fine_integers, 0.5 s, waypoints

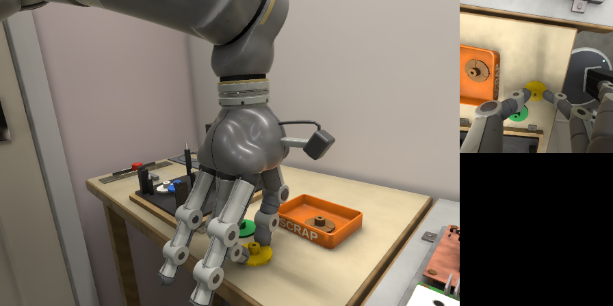R 408 -215 826, 0 0 -100, -99 15 0, 22, tips 0 -23 176, 30 116 163, 0 23 178, -30 112 167. Camera 138 -383 1028, 79 56 -25, 57 -82 -7
40822,-21544,82641,20496,-23766,14,2235,0,-2307,17570,3034,11645,16341,0,2257,17807,-3034,11235,16717

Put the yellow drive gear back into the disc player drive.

41678,-18761,87721,20271,-24001,39,768,0,-1346,17201,3034,10129,17339,0,736,17227,-3034,10758,17051
